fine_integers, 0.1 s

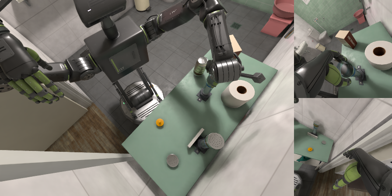R 277 -257 450, 0 0 -100, 100 0 0, 96, tips 15 -12 123, 21 106 124, 4 106 125, -13 107 122, -28 104 102. L 465 282 187, 0 0 -100, 63 -78 0, 64, tips 15 -7 125, 24 -86 126, 7 -86 125, -10 -40 66, -22 -39 60. Camera 615 -92 743, -40 10 -91, 52 84 -14
27675,-25715,45031,-22214,-22190,5,9600,1494,-1204,12306,2111,10565,12424,395,10633,12532,-1255,10668,12163,-2815,10436,10223,46498,28208,18656,29598,10434,-37,6418,1522,-705,12455,2398,-8610,12555,656,-8635,12541,-986,-4045,6568,-2155,-3887,5991

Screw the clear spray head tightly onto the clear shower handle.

27668,-25707,45034,-22226,-22188,6,9600,1492,-1200,12307,2113,10562,12425,393,10631,12533,-1256,10666,12164,-2816,10434,10224,46504,28223,18643,29601,10433,-34,5178,1522,-1805,12455,2398,-7610,12556,656,-7535,12541,-988,-4051,6575,-2134,-3881,5992
